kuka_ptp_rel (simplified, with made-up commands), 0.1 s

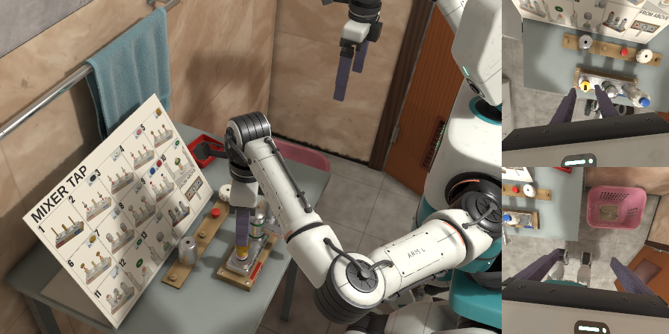R joints 128 25 -91 92 125 -103 71, 389 -86 269, 0 0 -100, 0 -100 0, 128. L joints 108 63 -89 98 100 -105 -122, 444 354 143, 0 0 -100, 37 -93 0, 46. Torso joints 197. Camera 167 950 942, 30 -66 -69, -89 -45 4

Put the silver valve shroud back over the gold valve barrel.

R: PTP_REL {A1 0.04, A2 0.07, A3 0.03, A4 0.11, A5 0.02, A6 0.01, A7 0.05}
L: PTP_REL {A1 1.30, A2 -1.75, A3 -2.01, A4 -3.42, A5 -0.15, A6 0.68, A7 2.54}
L: GRIP(54.9)
